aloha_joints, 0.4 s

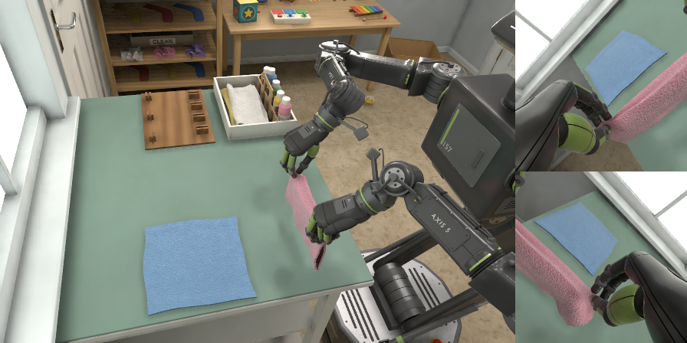R joints 87 36 -77 114 58 -86 65, 493 -81 976, 2 0 -100, 98 18 2, 0, tips 16 42 122, 23 59 125, 5 55 124, -10 43 56, -22 42 51. L joints 96 45 -87 116 63 -78 65, 494 127 977, 2 1 -100, -99 16 -2, 2, tips 17 -42 122, 24 -59 125, 6 -59 125, -10 -43 56, -22 -42 51. Torso joints 360. Base. Camera 805 594 1682, -21 -68 -70, -97 22 7
[1.673, 0.780, -1.511, 2.031, 1.093, -1.363, 1.133, 0.02, 0.017, -0.042, 0.122, 0.024, -0.059, 0.125, 0.006, -0.059, 0.125, -0.010, -0.043, 0.056, -0.022, -0.042, 0.051, 1.524, 0.637, -1.338, 1.996, 1.009, -1.495, 1.136, 0.00, 0.016, 0.042, 0.122, 0.023, 0.059, 0.125, 0.005, 0.055, 0.124, -0.010, 0.043, 0.056, -0.022, 0.042, 0.051, 0.360, 0.000, 0.000, 0.000]

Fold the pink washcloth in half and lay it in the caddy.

[1.739, 0.764, -1.476, 1.984, 1.177, -1.402, 1.084, 0.00, 0.018, -0.063, 0.112, 0.022, -0.046, 0.120, 0.005, -0.046, 0.119, -0.011, -0.043, 0.056, -0.022, -0.042, 0.051, 1.596, 0.619, -1.308, 1.949, 1.089, -1.529, 1.098, 0.00, 0.019, 0.063, 0.112, 0.021, 0.045, 0.120, 0.005, 0.045, 0.119, -0.010, 0.043, 0.056, -0.021, 0.041, 0.051, 0.362, 0.000, 0.000, 0.000]
